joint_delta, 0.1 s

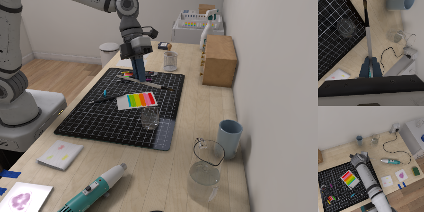R joints -6 15 92 -32 62 142, 625 -40 248, 27 -43 -86, 77 -44 47, 8. Torso joints 329. Camera 801 -666 590, -15 81 -57, 98 19 1

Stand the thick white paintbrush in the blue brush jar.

R498556414441520430492
